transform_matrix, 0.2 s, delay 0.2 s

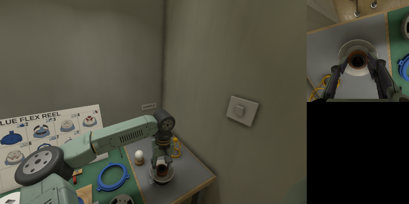R 512 -317 60, 0 0 -100, 42 91 0, 54. Base. Camera 230 -56 533, 74 -56 -37, -60 -80 0
matrix: -0.906 0.423 -0.001 0.512 0.423 0.906 -0.002 -0.317 0.000 -0.003 -1.000 0.060; gripper: 0.054
base: 0.000 0.000 0.000

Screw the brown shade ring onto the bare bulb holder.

matrix: -0.244 0.970 -0.002 0.512 0.970 0.244 -0.001 -0.316 -0.001 -0.002 -1.000 0.058; gripper: 0.049
